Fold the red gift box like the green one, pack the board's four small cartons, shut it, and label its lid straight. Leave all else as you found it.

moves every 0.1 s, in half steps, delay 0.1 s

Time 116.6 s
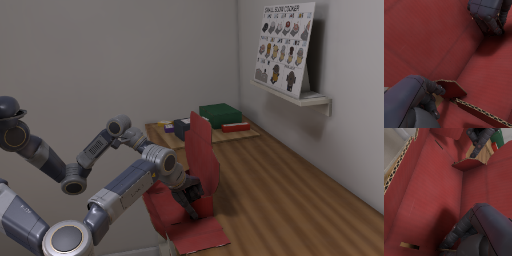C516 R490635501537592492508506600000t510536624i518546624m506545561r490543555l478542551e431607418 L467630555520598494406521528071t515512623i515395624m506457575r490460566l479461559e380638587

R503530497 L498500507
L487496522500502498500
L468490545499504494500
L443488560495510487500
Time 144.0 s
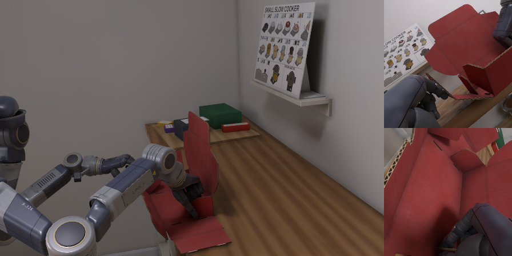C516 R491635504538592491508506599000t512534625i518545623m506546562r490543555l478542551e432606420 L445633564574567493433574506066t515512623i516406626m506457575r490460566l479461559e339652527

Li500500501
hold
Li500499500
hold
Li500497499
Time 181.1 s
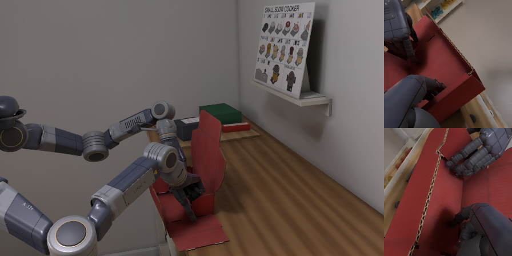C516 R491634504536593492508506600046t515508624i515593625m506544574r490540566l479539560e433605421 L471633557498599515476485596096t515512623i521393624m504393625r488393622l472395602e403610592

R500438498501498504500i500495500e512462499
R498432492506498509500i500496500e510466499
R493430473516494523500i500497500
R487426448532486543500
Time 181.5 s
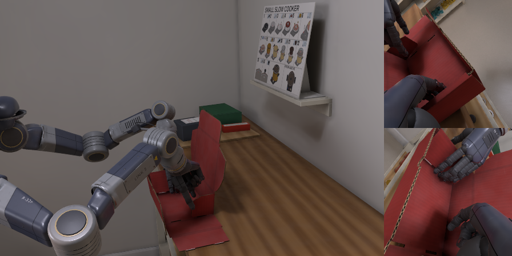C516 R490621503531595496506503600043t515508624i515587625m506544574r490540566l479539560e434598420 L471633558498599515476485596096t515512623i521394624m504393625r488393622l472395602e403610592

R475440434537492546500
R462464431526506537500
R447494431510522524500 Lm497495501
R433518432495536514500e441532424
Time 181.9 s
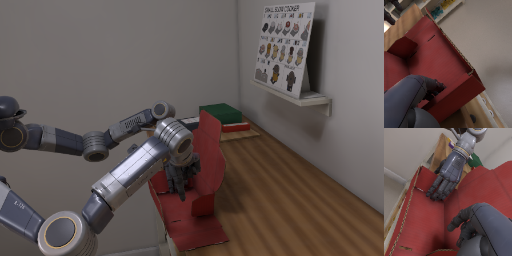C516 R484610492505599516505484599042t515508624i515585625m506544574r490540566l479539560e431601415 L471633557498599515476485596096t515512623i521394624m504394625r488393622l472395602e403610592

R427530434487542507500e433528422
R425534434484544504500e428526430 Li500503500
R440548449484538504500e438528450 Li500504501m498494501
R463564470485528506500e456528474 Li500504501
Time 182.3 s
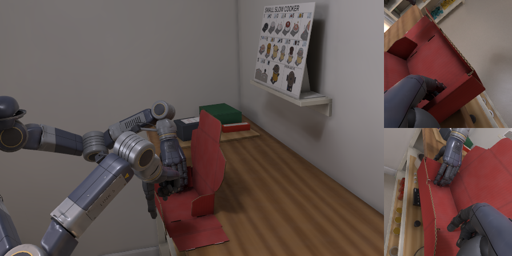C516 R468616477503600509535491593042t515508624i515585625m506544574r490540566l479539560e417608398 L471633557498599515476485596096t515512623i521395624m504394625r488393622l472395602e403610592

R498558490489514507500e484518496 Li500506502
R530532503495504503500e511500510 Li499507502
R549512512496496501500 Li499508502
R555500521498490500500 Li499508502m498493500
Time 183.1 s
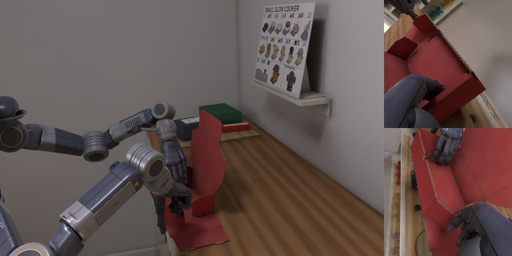C516 R477626479499600500540500592041t515508624i516584625m506544574r490540566l479539560e422607404 L471633557498599515476485596096t515512623i520402626m504394625r488393622l472395602e403610592

R509498560500486500500e532482537 Li500504501
R493498562500486500500i500502500 Li500505501
R477500555500486500500
R465502548502486500500
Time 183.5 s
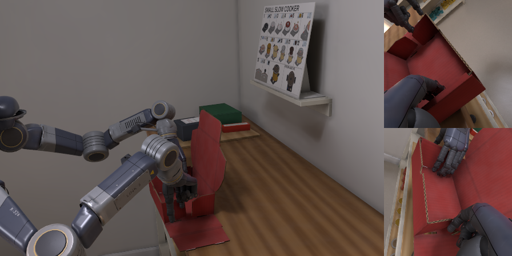C516 R480625491500600500530500595042t515508624i515585625m506544574r490540566l479539560e429604412 L471633557498599515476485596096t515512623i521404626m504394625r488393622l472395602e403610592

R454506539502486500500 Li500504501
R449506525500486500500
R457506511500488500500
R473504501500492500500
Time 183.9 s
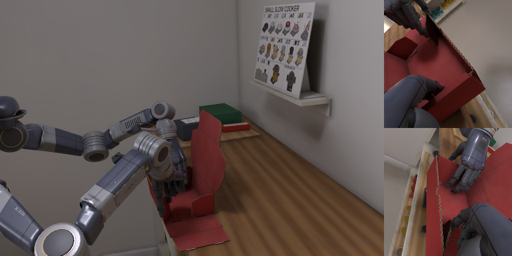C516 R470626500500600500519500598042t515508624i515586625m506544574r490540566l479539560e429606415 L471633557498599515476485596096t515512623i521405627m504394625r488393622l472395602e403610592

R487490497500500500500 Li500502500
R496468499500508502500i501500500e507476496
R495456487504512501500 Li500501500
R491460463510516498500i501498500
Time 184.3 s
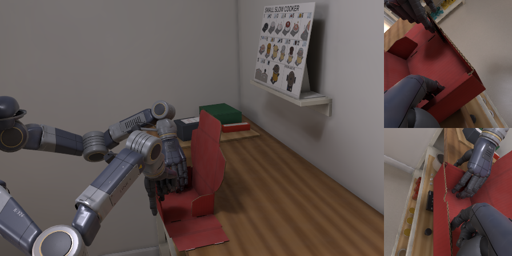C516 R467623500500600501519499598043t515508624i514587625m506544574r490540566l479539560e429605414 L471633557498599515476485596096t515512623i521405627m504394625r488393622l472395602e403610592

R483478434519518493500 Lm498493500
R477500409527518491500
R471512394531518490500e377588432
R468514392531518490500e364590452
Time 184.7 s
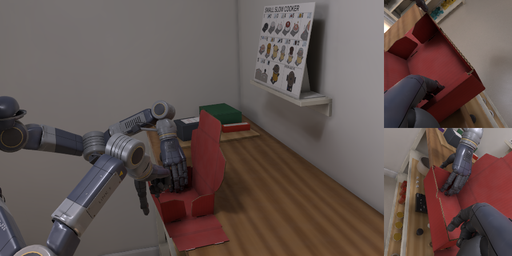C516 R463618487505599514531485594042t515508624i515586625m506544574r490540566l479539560e417613402 L471633558498599515476485596096t515512623i521404626m504393625r488393622l472395602e403610592

R476510423523514492500e398566479
R490504469
Lm498493500
hold
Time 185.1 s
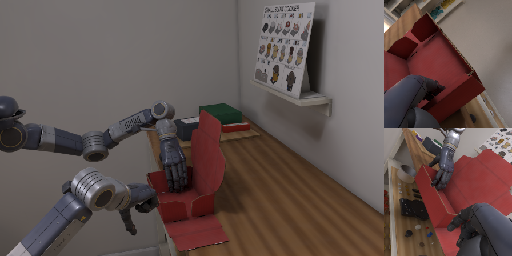C516 R458620471514595529539468586042t515508624i515586625m506544574r490540566l479539560e396626395 L471633557498599515476485596096t515512623i521404626m504394625r488393622l472395602e403610592

hold
hold
hold
hold
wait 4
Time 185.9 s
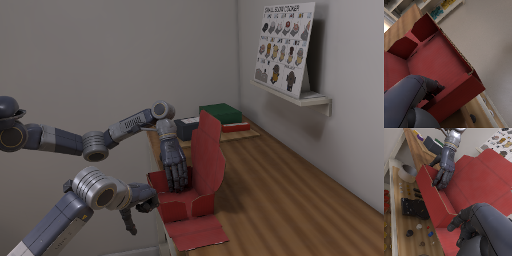C516 R458620472513595529539469587042t515508624i515586625m506544574r490540566l479539560e397626395 L471633557498599515476485596096t515512623i521404626m504393625r488393622l472395602e403610592

hold
hold
hold
Lm497493500
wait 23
Lm498494499
hold
hold
hold
Lm497494501
hold
hold
hold
Li500501500
Lm498494501
hold
hold
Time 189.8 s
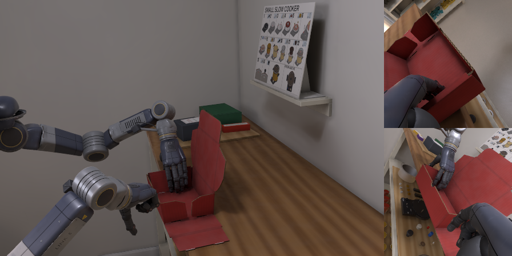C516 R458620472513595529539469587042t515508624i515586625m506544574r490540566l479539560e397626395 L471633557498599515476485596096t515512623i521404626m504394625r488393622l472395602e403610592

Li500502501
hold
Li500503501m498493501
hold
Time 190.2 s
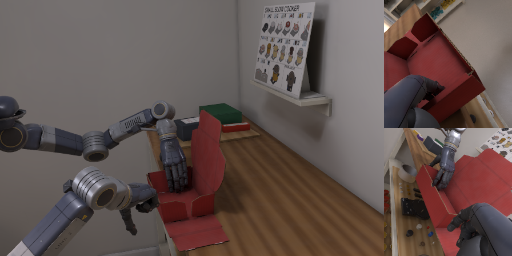C516 R458620472513595529539469587042t515508624i515586625m506544574r490540566l479539560e397626395 L471633557498599515476485596096t515512623i521404627m504394625r488393622l472395602e403610592

hold
Li500502500
Li500501500
Li500499500m498493500
hold
Lm498493499
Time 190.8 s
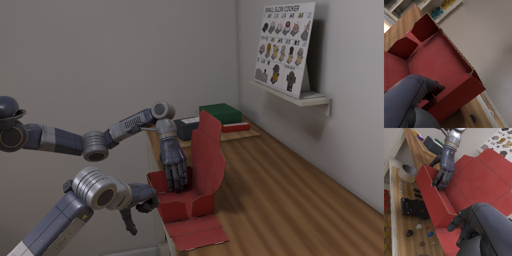C516 R458620472513595529539469587042t515508624i515586625m506544574r490540566l479539560e397626395 L471633557498599515476485596096t515512623i521402626m504394626r488393622l472395602e403610592

hold
Li500500499
hold
hold
Li500503501m497494500
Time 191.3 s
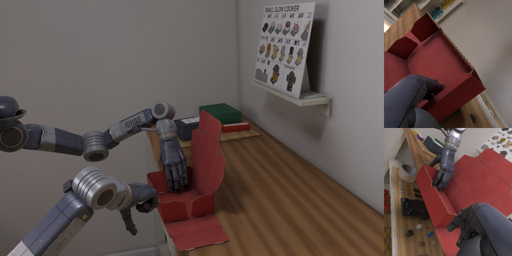C516 R458620472513595529539469587042t515508624i515586625m506544574r490540566l479539560e397626395 L471633558498599515476485596096t515512623i521401625m504393625r488393622l472395602e403610592

Li500505502
Li500506502
hold
Li500502500
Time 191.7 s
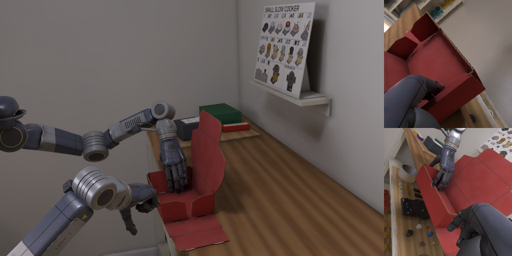C516 R458620472513595529539469587042t515508624i515586625m506544574r490540566l479539560e397626395 L471633557498599515476485596096t515512623i521403627m504393625r488393622l472395602e403610592

hold
Li500499499
hold
hold
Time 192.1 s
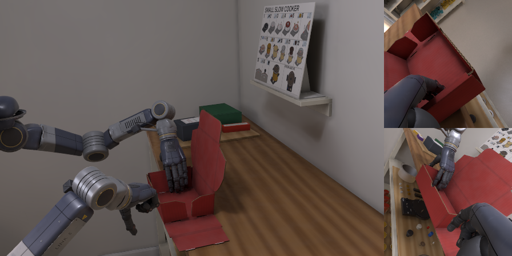C516 R458620472513595529539469587042t515508624i515586625m506544574r490540566l479539560e397626395 L471633557498599515476485596096t515512623i521402625m504393625r488393622l472395602e403610592

Li500502501m498494501
Li500503501
Li500504501
Li500505501
hold
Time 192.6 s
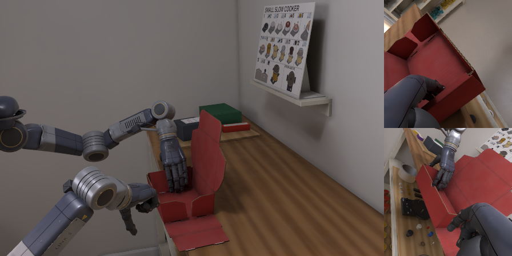C516 R458620472513595529539469587042t515508624i515586625m506544574r490540566l479539560e397626395 L471633557498599515476485596096t515512623i521402626m504394625r488393622l472395602e403610592

hold
Li500504501
hold
R501504498502500500500t500497500i500504500 Lm498493500
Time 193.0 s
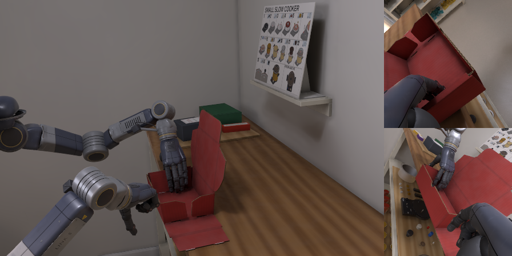C516 R458620472513595529539469587042t515508624i515586625m506544574r490540566l479539560e397626395 L471633557498599515476485596096t515512623i521404626m504394625r488393622l472395602e403610592

R510532475513502495500t500488500i500512500
R519564452526506487500t501483499i500519498
R524580440533508483500t500485498i500515498 Li500502500
R526582440535508483500t500491499
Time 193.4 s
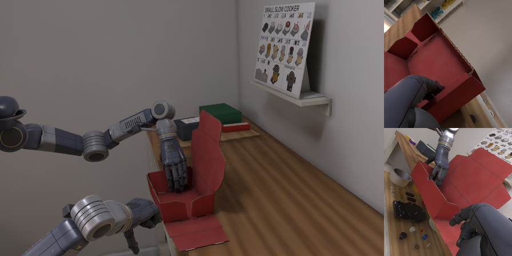C516 R461629465520589541539455580063t515494624i515601624m506544574r490540566l479539560e387635400 L471633557498599515476485596096t515512623i521404627m504394625r488393622l472395602e403610592

R525580444533506483500
R523578451529506484500e462534553
R524572471522504488500e482520534
R527562493513502493500
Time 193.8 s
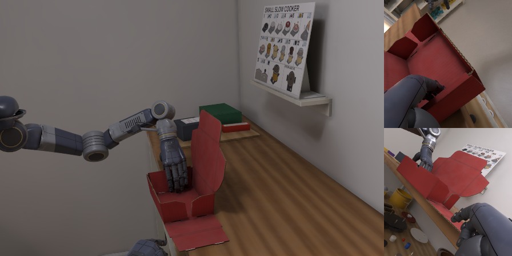C516 R467646454532574559536432564072t515488623i515606623m506544574r490540566l479539560e373648414 L471633557498599515476485596096t515512623i521404626m504394625r488393622l472395602e403610592

R537538509505500495500
R548510517
R543480514498496500500 Li500503501
R529456509498492500500
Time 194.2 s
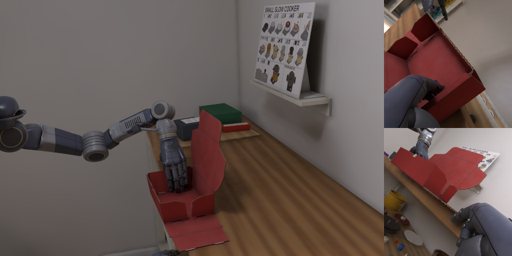C516 R477650457533570563533429562072t515488623i515606624m506544574r490540566l479539560e380647414 L471633557498599515476485596096t515512623i521404626m504394625r488393622l472395602e403610592

R519438510498486500500
R514428515498480500500e555456457
R514428523498474500500 Li500502500
R516430531497472503500
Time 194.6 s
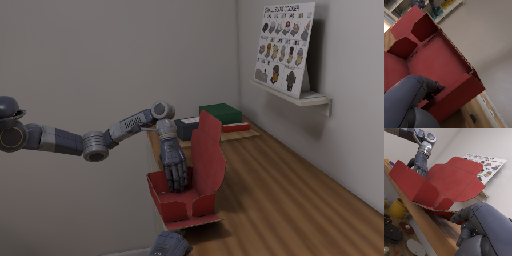C516 R480638459525571565525430567071t515488623i515605624m506544574r490540566l479539560e388641407 L471633557498599515476485596096t515512623i521405627m504394625r488393622l472395602e403610592

R519436543496468501500 Li500501500
R520442553496466501500
R520452561496464501500i500502499 Lm497493499
R519460567494462501500i500503499e592430528
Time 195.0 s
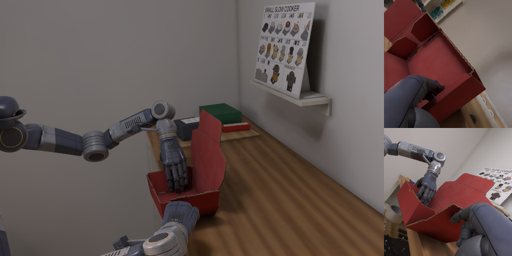C516 R483624469508574567509432573071t515488623i515604624m506544574r490540566l479539560e406628404 L471633557498599515476485596096t515512623i521404626m504394625r488393622l472395602e403610592

R524470570492460500500e594422544
R530476569487464499500i500503499
R522486546491478498500i500501499
hold
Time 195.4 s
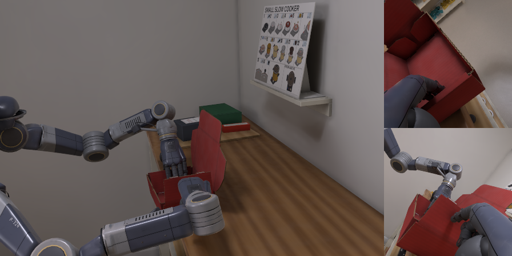C516 R488618483489578562487438577072t515488623i515606623m506544574r490540566l479539560e426612414 L471633557498599515476485596096t515512623i521404626m504393624r488393622l472395602e403610592

R500502500i500499500 Lm498493501
R500502500500500500500i500498501
Ri500496502 Lm498494501
Ri500495502 Lm498493501
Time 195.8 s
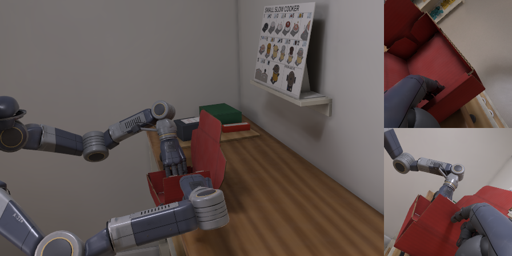C516 R488618484489578561486438577071t515488623i515605624m506544574r490540566l479539560e429610417 L471633557498599515476485596096t515512623i521404626m504394625r488393622l472395602e403610592

Ri500495501
Ri500496501
Ri501498500
hold
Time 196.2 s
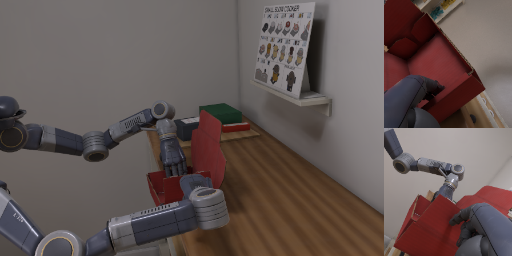C516 R488618484489578561486438577068t515488623i515598625m506544574r490540566l479539560e429610417 L471633557498599515476485596096t515512623i521404626m504394626r488393622l472395602e403610592

R500500500i501499500
Lm498493500
Ri500499501
Ri500499501
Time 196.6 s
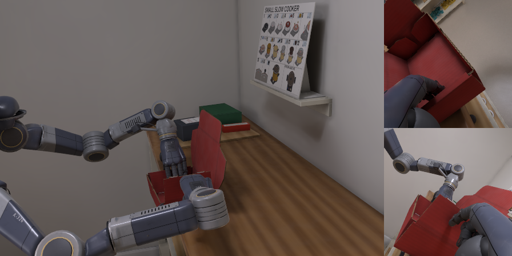C516 R488618483489578561486438577067t515488623i516597626m506544574r490540566l479539560e429610417 L471633557498599515476485596096t515512623i521404626m504394626r488393622l472395602e403610592

Ri500499500
Ri500499500
Ri500501500 Lm498493499
hold
hold
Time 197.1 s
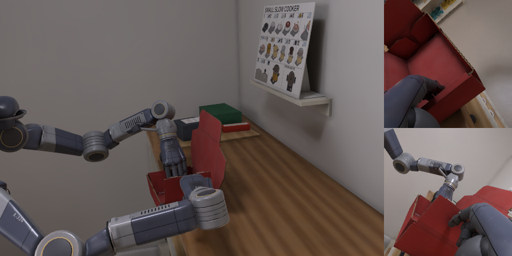C516 R488618483489578561486438577066t515488623i516595626m506544574r490540566l479539560e429610417 L471633557498599515476485596096t515512623i521404626m504393625r488393622l472395602e403610592

Ri500502499
Ri500503499
Ri499504499
hold
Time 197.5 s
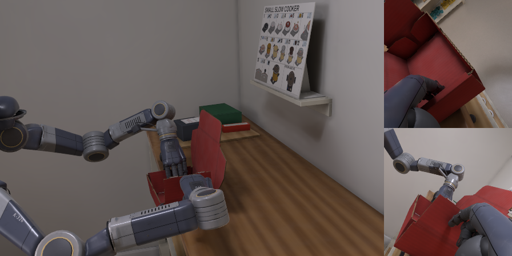C516 R488618483489578561486438577067t515488623i516596626m506544574r490540566l479539560e429610417 L471633557498599515476485596096t515512623i521404626m504393625r488393622l472395602e403610592

Ri500503499
hold
Lm498494501
Ri500502499
hold
Ri500501500
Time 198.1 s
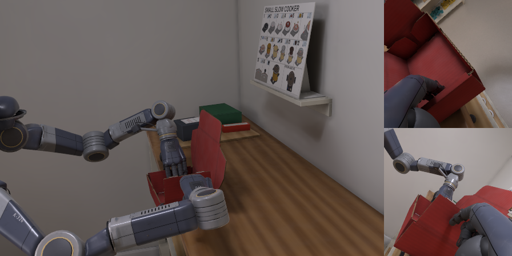C516 R488618483489578561486438577068t515488623i515599625m506544574r490540566l479539560e429610417 L471633557498599515476485596096t515512623i521404626m504394625r488393622l472395602e403610592

hold
Ri500499501
hold
Ri500499500
Ri500507498
Ri501508498m500500505r500500502
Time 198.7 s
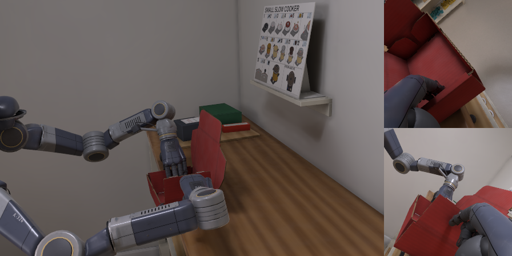C516 R488618483489578561486438577068t515488623i515598626m506544574r490540566l479539560e429610417 L471633557498599515476485596096t515512623i521404626m504394625r488393622l472395602e403610592

Ri502507498m499505523r500498515l501498506
Ri504503500m498528544r498510540l500502528
Ri504502500m497551544r497543553l496527546
Rm497555525r496568537l492562536
